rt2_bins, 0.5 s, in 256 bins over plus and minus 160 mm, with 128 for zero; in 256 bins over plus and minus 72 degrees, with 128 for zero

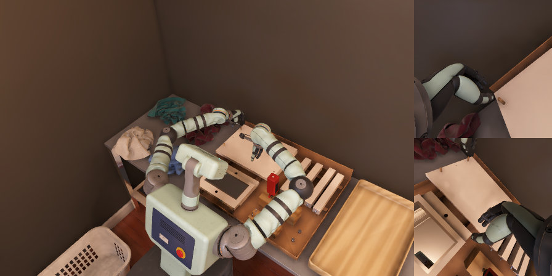R 546 -4 215, -38 11 -92, 92 14 -37, 26, tips 13 19 104, 17 58 106, 4 58 105. L 789 262 136, 33 -9 -94, -94 -2 -33, 20, tips 13 -23 105, 17 -56 105, 3 -56 105. Base. Camera -333 -604 1373, 50 52 -69, 65 -75 -9

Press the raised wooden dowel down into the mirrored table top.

0 181 164 70 115 118 120 225 128 132 128 128 121 128 128 122 128 128 128 128 128 128 128 192 128 128 128 128 128 128 128 128 128 128 128 128
